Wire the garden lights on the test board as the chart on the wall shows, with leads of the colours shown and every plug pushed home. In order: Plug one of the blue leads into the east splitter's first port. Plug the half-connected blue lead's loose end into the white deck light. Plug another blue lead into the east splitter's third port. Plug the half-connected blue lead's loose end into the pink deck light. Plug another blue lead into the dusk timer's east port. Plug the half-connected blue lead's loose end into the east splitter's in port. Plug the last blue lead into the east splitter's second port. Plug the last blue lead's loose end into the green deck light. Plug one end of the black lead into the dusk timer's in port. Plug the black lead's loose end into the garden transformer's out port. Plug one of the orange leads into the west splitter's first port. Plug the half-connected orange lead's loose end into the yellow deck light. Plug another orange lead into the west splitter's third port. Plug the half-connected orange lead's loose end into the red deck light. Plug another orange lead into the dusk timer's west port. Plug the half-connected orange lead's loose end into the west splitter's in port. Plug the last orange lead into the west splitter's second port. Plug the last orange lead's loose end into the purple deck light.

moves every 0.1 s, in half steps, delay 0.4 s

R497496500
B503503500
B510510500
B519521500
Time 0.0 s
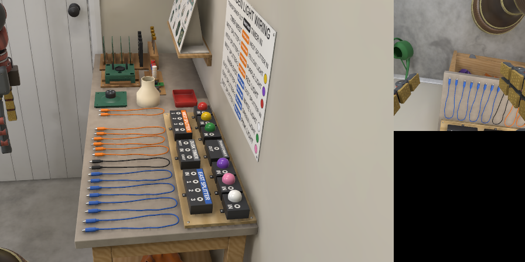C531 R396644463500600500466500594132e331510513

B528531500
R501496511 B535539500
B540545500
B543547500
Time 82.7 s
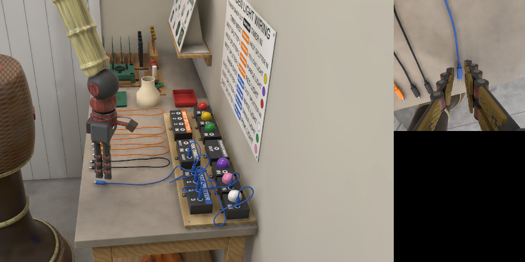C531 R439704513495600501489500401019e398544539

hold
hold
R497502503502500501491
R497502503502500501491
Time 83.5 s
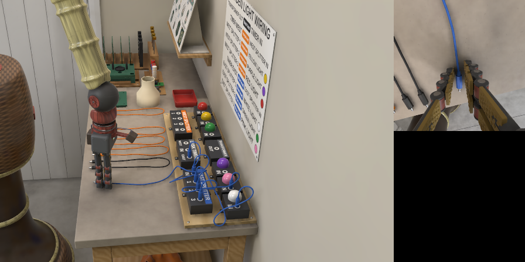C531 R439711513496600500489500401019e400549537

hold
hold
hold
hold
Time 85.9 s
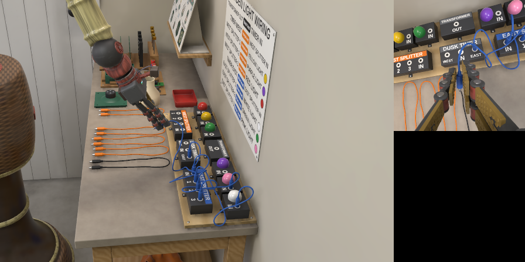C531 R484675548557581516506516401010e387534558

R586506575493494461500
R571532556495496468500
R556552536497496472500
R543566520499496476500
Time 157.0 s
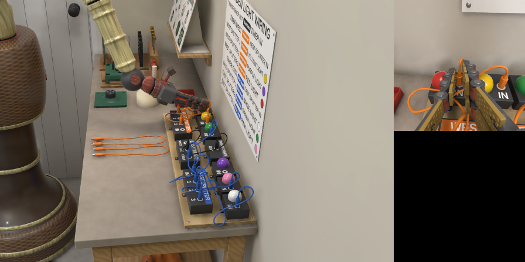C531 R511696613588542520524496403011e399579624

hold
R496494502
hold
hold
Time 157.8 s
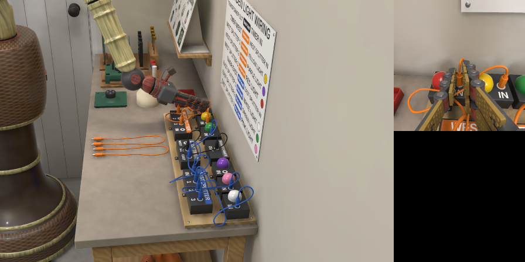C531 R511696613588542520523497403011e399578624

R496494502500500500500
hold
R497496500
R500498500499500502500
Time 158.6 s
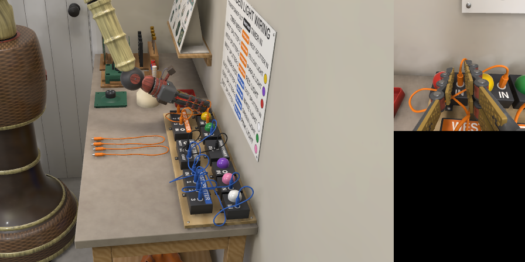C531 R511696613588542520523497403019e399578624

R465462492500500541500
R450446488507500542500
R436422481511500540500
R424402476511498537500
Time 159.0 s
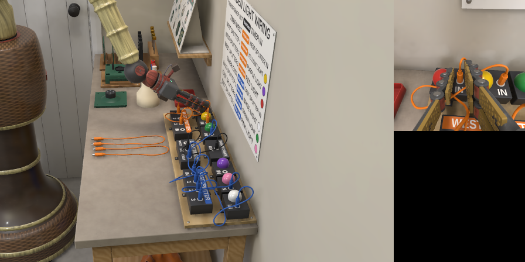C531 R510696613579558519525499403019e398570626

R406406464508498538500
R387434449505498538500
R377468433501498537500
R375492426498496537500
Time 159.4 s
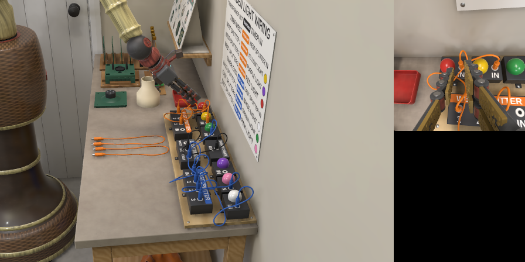C531 R498682609561575523523511403019e391552626

R375512426494496536500
R375526426492498535500
R376538427488498534500
R379546429486498535500
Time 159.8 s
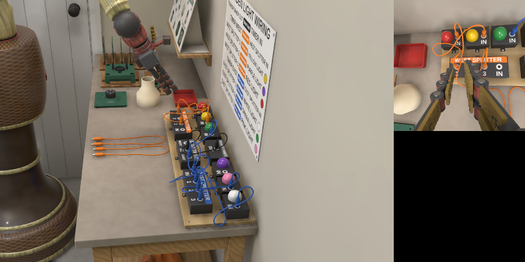C531 R476673597542588525521517404019e381541622

R384560433482498534500
R389574437479500532500
R403578448479500529500
R417570456478502526500
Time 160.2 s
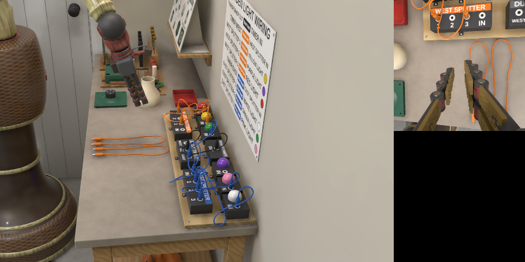C531 R452680582520596519519515403019e376541616

R440552469481502520500
R458536481489500514500
R478516492494500508500
hold
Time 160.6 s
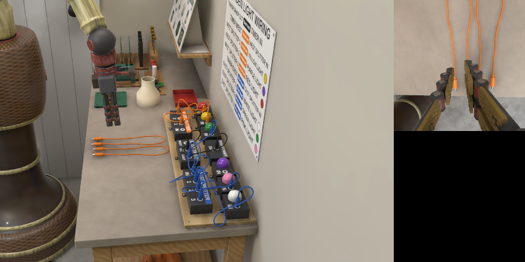C531 R433695570501600506516505401019e377547611

R496498502
hold
hold
R496512502
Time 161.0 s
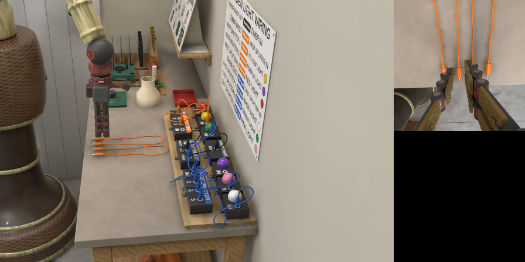C531 R427700567495600500515501401019e379550610

R493526502
R492540504499500502500
R496538502
R497534503
R496526502498498499500
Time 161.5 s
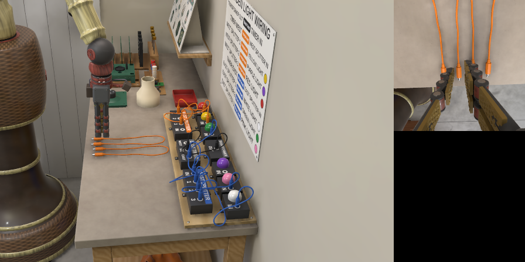C531 R427702567495600500515501401019e380552609

hold
R496502502498500499500
R496500502
hold
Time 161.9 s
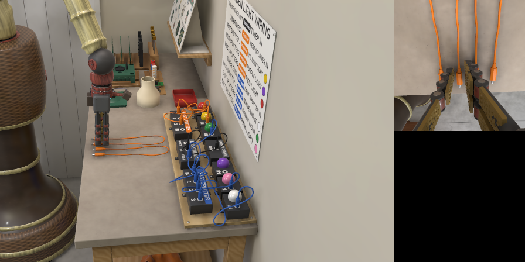C531 R427710568494600500515501401019e382557608

hold
R496500502500500500489
hold
hold
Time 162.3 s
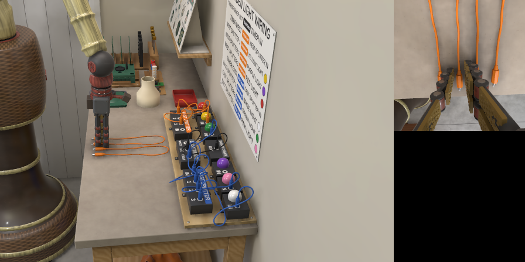C531 R427711568495600499516499401019e382557608

hold
hold
hold
hold
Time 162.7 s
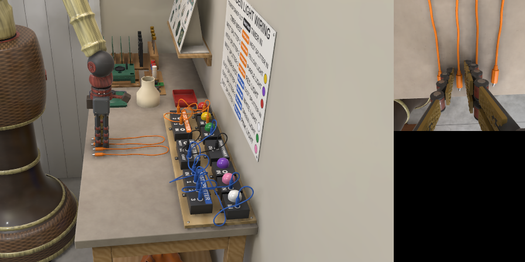C531 R427711568495600498516499401019e382556608

hold
R497498503502500501496
R497498503502500501504
R497492503501500498500
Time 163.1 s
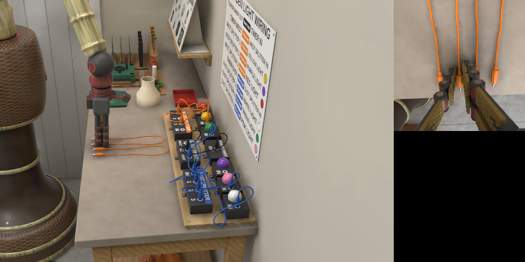C531 R427711567495600498516499401011e382557608

R500482503504500495500
R506460499508500491500
R513436497514500483500
R527422496520502475500
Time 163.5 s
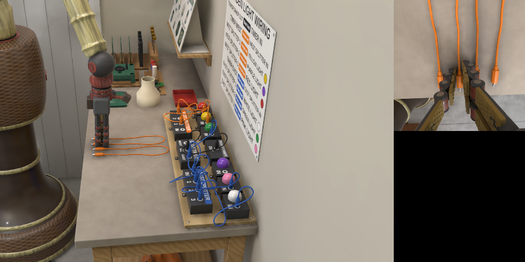C531 R427711568495600499516500401011e382557608

R549420491525504469500
R575424484527504460500
R593432481524506455500
R602440480518508450500
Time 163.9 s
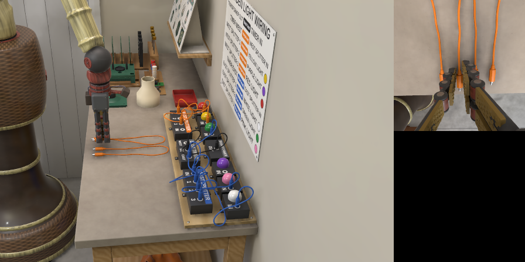C531 R429703568503600505516505401011e376550607

R606450481512508448500
R606462484506508445500
R605474485500508443500
R604486484496508442500
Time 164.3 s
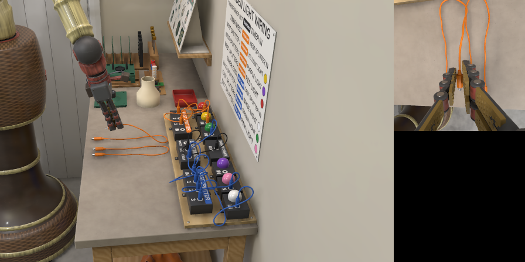C531 R444689564529594520515517403011e372549603

R601494484493508442500
R600500486490506446500
R597506489490504446500
R587514491494504451500
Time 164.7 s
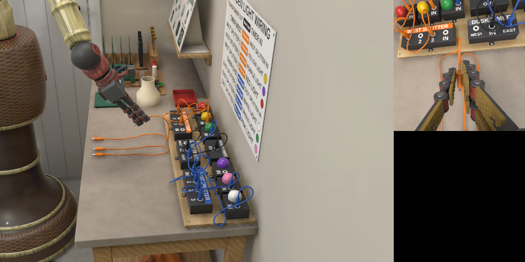C531 R466683561561577521516514402011e373556600

R571528499497504459500
R551530503500502472500
R532526508500502482500
R516512506500502490500
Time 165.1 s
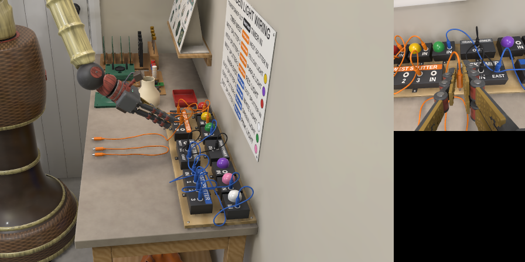C531 R487684558585551516517503401011e379572597

R503504505
Re512510489
Re513508490
hold
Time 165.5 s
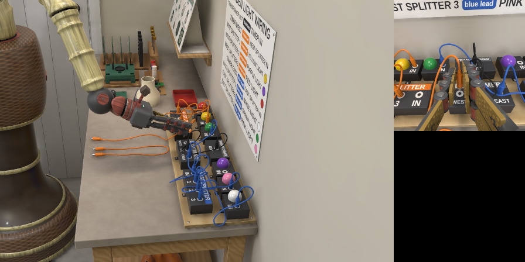C531 R497690558592536514516499401011e383585596

Re508508491
Re508510494
R499502502498500499500
R502516504
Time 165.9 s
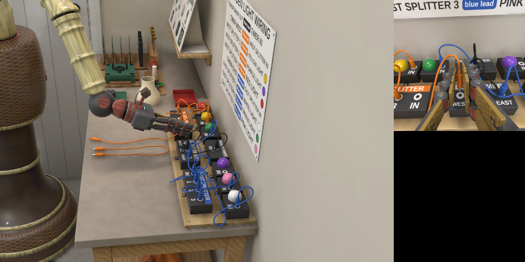C531 R497690558593535514515500401011e384585596

R502524504498500499500
R499522504
R492512501499500502500
R485504503
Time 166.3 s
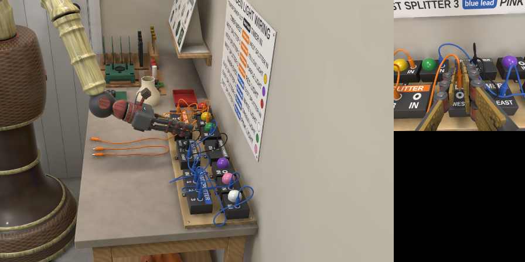C531 R497692559593535514515499401011e384587596

R480504502
R480506502
R482514503
R483520504501500506500
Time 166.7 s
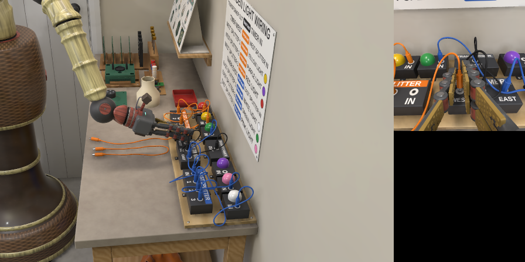C531 R498695559593534514516498401011e384590595

R485524506
R486526507501500508500
R486526507
hold
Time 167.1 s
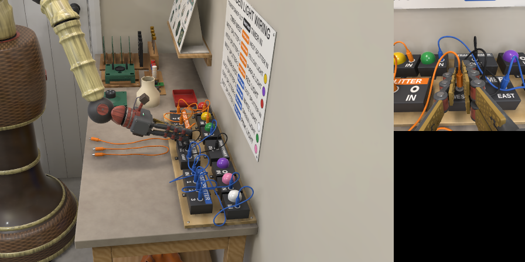C531 R496695558593534514515498401011e384590595

hold
R489518507
R491512505500500503500
R495502503502500501500
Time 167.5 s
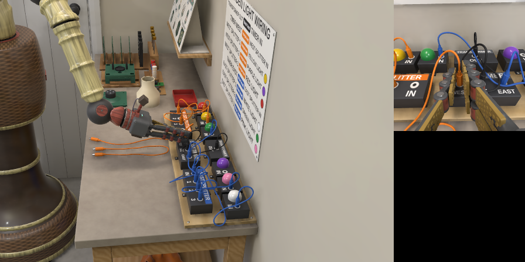C531 R495697558593535514515498401011e384591595

R497496503502500501500
Re509500492
R497496503e509504492
Re506508492
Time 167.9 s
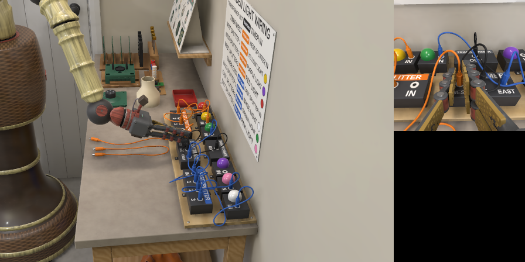C531 R495697558593534514515498401011e384591595

hold
hold
R496496502501500498510
R497496503501500498508
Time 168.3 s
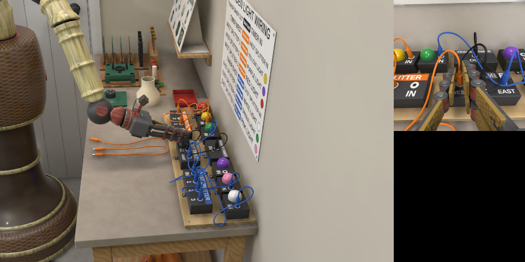C531 R495697558593535514515498401011e384589594

hold
R497496503
hold
hold
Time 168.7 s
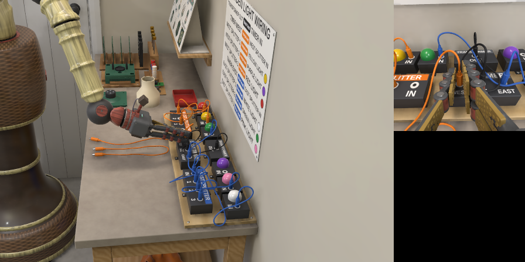C531 R495697558593534514515498401011e384590594

R496494499
R481488498
R465482495
R442470491501498506500
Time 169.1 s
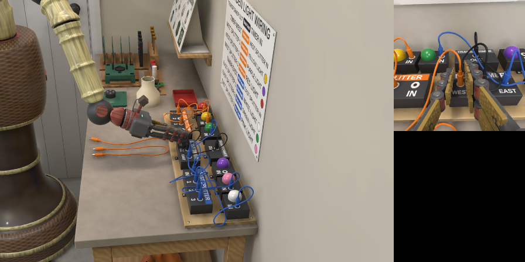C531 R495697559593535514515499401019e384590594

R425462490500498513500
R422444488501496527500
R423442493504494539500
R425446503503490549500
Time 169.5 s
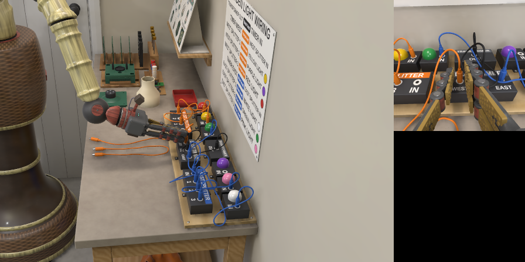C531 R489695558592536514516499401019e381585593

R416464517504488555500
R413476527506488556500
R411486533506488556500
R411494539501486555500
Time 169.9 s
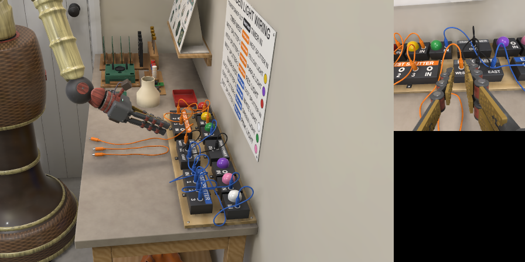C531 R474685556581556518519505402019e373565594

R410498540496484556500
R410498543490484556500
R409502544486486555500
R411504546477486551500
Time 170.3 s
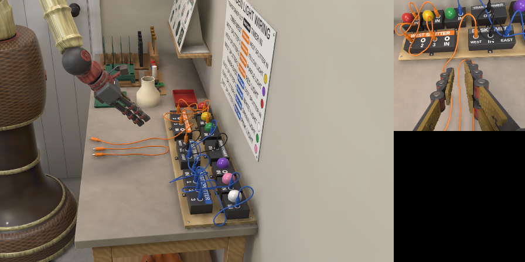C531 R456682562554580525523515404019e370551600

R415508544470488546500
R427506538468490539500
R443506531470494530500
R461504522478496521500
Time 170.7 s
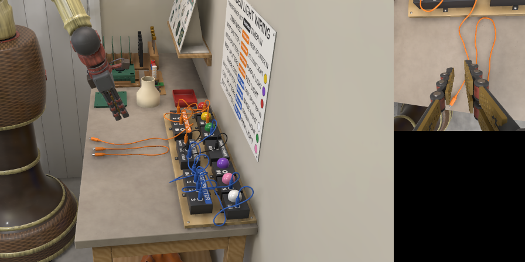C531 R438683571519596520526515405019e371542609

R475502515486496514500
R488498505492498506500
hold
hold
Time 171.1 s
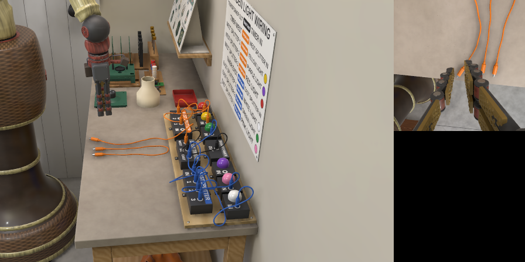C531 R426685578498600502529502404019e373536618

hold
R497502500500504500500
R496508499500510500500
R495520496500520500500
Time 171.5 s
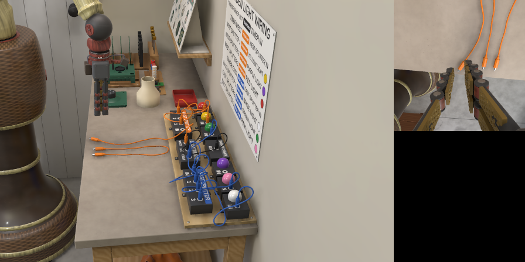C531 R425685578496600499530500404019e373536620

R495530493500530500500
R493546489500540500500
R490554487500548500500
R490556487500550500500
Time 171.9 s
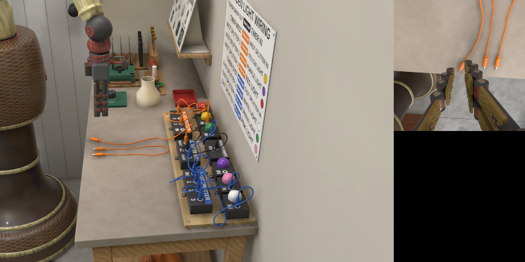C531 R425687578495600499523500403019e374537619

R492550488500546500500
R494540492498536499500
R494532495498526499500
R497526497498516499500
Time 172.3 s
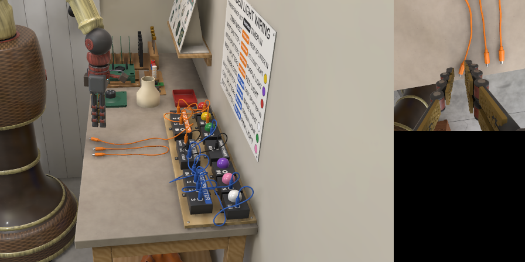C531 R424698575494600501492501400019e377545614

R496528499
R497526500
R497522500
R499510502
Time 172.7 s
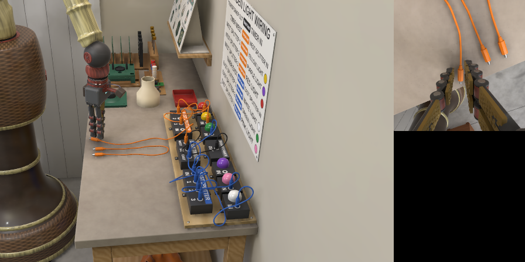C531 R423706573495600502472500404019e379551610

hold
hold
hold
R497500500500500500488
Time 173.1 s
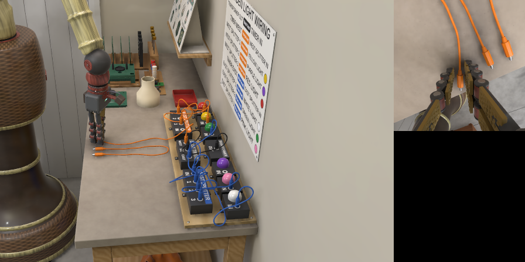C531 R423711573495600502471500404019e381554609

hold
hold
hold
hold
hold
